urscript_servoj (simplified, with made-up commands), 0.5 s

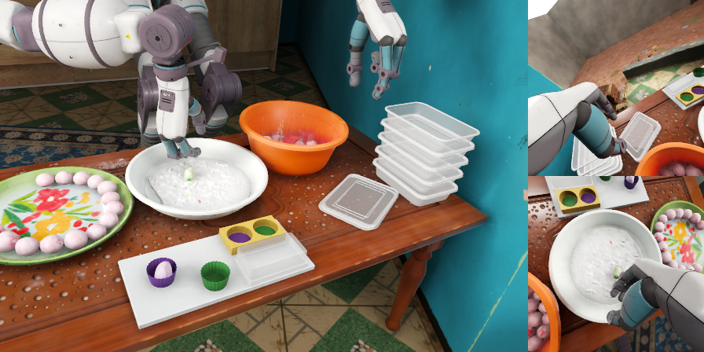R joints 49 40 -41 117 43 -96 102, 503 -122 70, -40 53 -75, 45 -59 -66, 30, tips 21 33 153, 33 83 155, 9 83 154. L joints 90 50 -70 119 33 -77 67, 712 155 247, -1 0 -100, -100 0 1, 28, tips 21 -25 153, 22 -91 155, 9 -54 93. Torso joints 266. Camera 1280 -424 504, -71 46 -53, 49 87 9
right: servoj([0.8602, 0.6912, -0.7127, 2.0458, 0.7444, -1.6795, 1.7717])
right: rq_move(191)
right: set_thumb([0.021, 0.033, 0.153])
right: set_index([0.033, 0.083, 0.155])
right: set_middle([0.009, 0.083, 0.154])
left: servoj([1.5663, 0.8789, -1.2134, 2.0758, 0.5685, -1.3460, 1.1665])
left: rq_move(195)
left: set_thumb([0.021, -0.025, 0.153])
left: set_index([0.022, -0.091, 0.155])
left: set_middle([0.009, -0.054, 0.093])
set_torso([0.266])

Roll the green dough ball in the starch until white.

right: servoj([0.9100, 0.6526, -0.7255, 1.9605, 0.7160, -1.6811, 1.7411])
right: rq_move(190)
left: set_thumb([0.021, -0.024, 0.153])
